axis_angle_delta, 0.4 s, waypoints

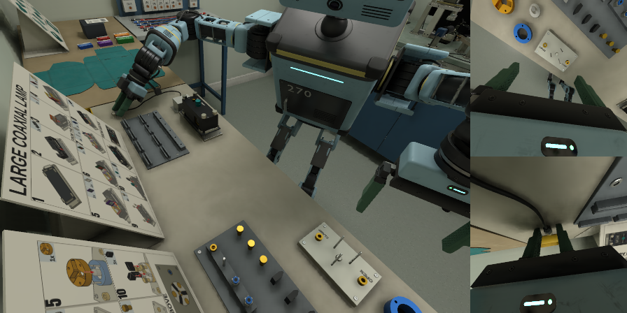R 521 -569 867, 67 -22 -71, 30 95 -1, 30. L 617 273 1049, 0 0 -100, 0 -100 0, 110. Base. Camera 912 133 1349, -63 -34 -70, -52 85 6

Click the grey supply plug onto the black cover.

right position: 0.0 0.0 0.0; rotation: 0.50 0.80 -0.33 0.3; gripper: 0.0
left position: 0.0 0.0 -0.1; rotation: -0.98 0.18 -0.03 0.3
base: 0.0 0.0 0.0
